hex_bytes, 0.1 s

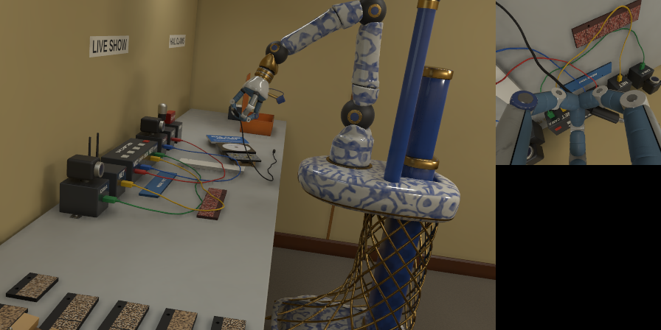R 8 287 1553, -38 87 -32, -67 -50 -55, 0, tips 0 -6 133, 7 4 133, -7 3 132. Base. Camera 508, 3 27 96, 99 -12 0

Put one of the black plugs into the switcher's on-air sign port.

800800800800800800F4280080080080080080080080080081C80E800
